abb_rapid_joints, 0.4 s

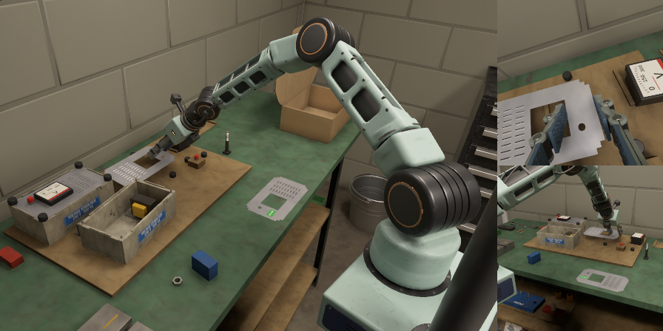R joints 24 60 29 79 122 -8 27, 805 -35 67, 67 12 -73, 17 -98 0, 44. Torso joints 398. Base. Camera -85 584 691, 55 -64 -53, -74 -67 5
MoveAbsJ [24.4,60.2,29.4,78.6,122.3,-7.8,27.0], vmax, fine, tool0;
g_MoveTo 43.8;
Set_torso [398.2];
Set_base [0.0,0.0,0.0];

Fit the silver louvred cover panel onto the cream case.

MoveAbsJ [6.1,43.7,6.4,91.1,131.5,-8.6,48.7], vmax, fine, tool0;
g_MoveTo 34.5;
